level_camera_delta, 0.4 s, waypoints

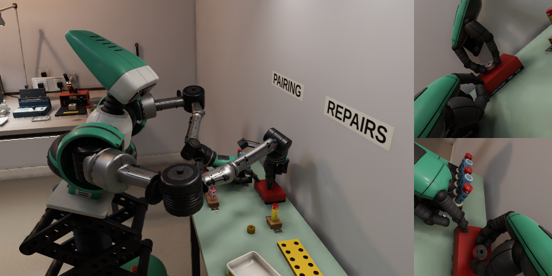R 207 551 918, 0 100 -2, 25 2 97, 24, tips 15 26 124, 24 64 124, 6 66 125, -10 42 56, -22 42 51. L 114 587 963, 41 91 -1, -91 41 -2, 0, tips 33 -78 95, 29 -110 122, 5 -40 64, -10 -38 59, -22 -38 54. Base. Camera 1402, 0 39 92, 100 1 0

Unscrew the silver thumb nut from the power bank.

R504501500499588498506t500497500i500504501m501504500r500499506l501498508 L500507501501500503500t500500500i500509502m500499500r500500500l500500500 B500500500
